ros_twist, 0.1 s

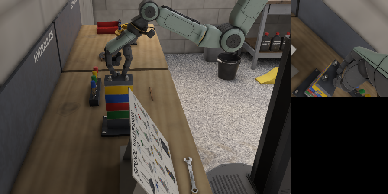R 690 37 258, 0 -1 -100, 99 12 -1, 7, tips 20 37 149, 21 73 150, 8 52 90, -13 49 80. Base. Camera 681 1058 733, -8 -86 -50, -100 9 1

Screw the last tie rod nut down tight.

twist: {linear: {x: 0.005, y: 0.002, z: -0.001}, angular: {x: 0.04, y: -0.01, z: 1.28}}
gripper: {position: 0.009}
thumb: {thumb_x: 0.000, thumb_y: 0.000, thumb_z: 0.000}
index: {index_x: 0.000, index_y: 0.000, index_z: 0.000}
middle: {middle_x: 0.000, middle_y: 0.000, middle_z: 0.000}
ring: {ring_x: 0.000, ring_y: 0.000, ring_z: 0.000}
cmd_vel: {linear: {x: 0.000, y: 0.000}, angular: {z: 0.00}}
